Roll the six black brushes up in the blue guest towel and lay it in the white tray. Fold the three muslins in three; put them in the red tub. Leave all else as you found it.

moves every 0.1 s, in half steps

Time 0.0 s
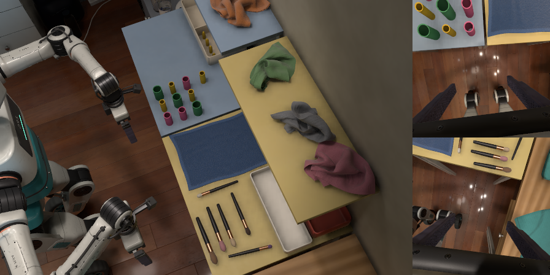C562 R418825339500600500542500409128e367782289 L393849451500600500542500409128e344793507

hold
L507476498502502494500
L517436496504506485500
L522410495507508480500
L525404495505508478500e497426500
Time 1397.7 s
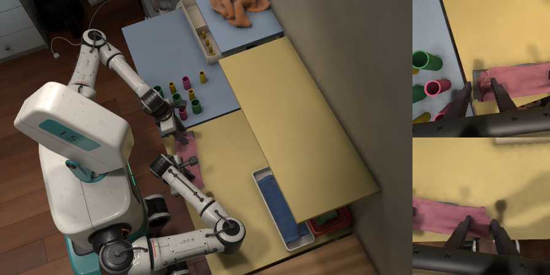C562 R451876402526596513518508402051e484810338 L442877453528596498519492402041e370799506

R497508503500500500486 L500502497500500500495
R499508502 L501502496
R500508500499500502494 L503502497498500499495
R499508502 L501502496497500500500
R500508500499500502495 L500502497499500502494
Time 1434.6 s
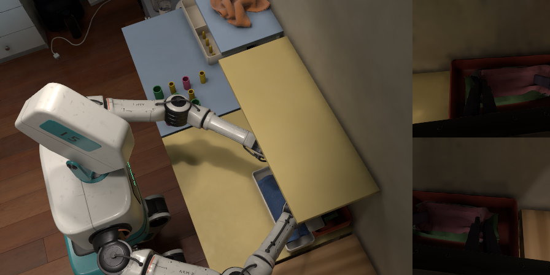C562 R564871377547582532535516408008e488793299 L551870414556582507534484407006e445807440

R500506500499500502500 L500506503
hold
hold
L499500502
hold
R501500498500500500516 L499500502499498502516
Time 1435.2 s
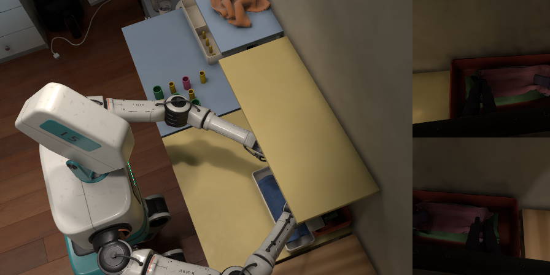C562 R564871377547583532535516408008e488793300 L551871414556583507534485407006e445807440

hold
hold
hold
R499500502
hold
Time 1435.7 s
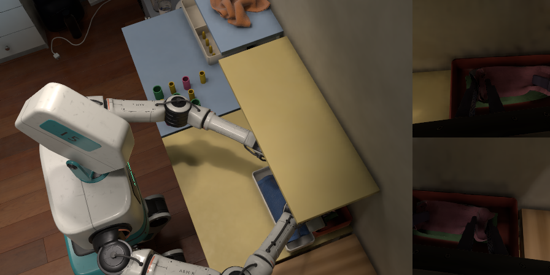C562 R565871377547583532535516408024e488793300 L551871414555583507535484408022e445807440

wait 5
R500500500
R501500498 L499502502
R501500496 L499502504
R502502491 L499502507502500501500
R503502490497500500500 L496502507
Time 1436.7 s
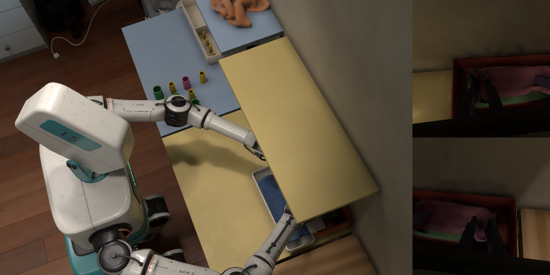C562 R565872376547583531535516408024e488793299 L551871415555583507535485408022e445807440

R505502488e498490499 L495500509
R506500487 L496502515503500500500
R506500484498500499500 L496502515
R506504481 L494502513502500501500
R507500482497500500503 L496500515502500501503
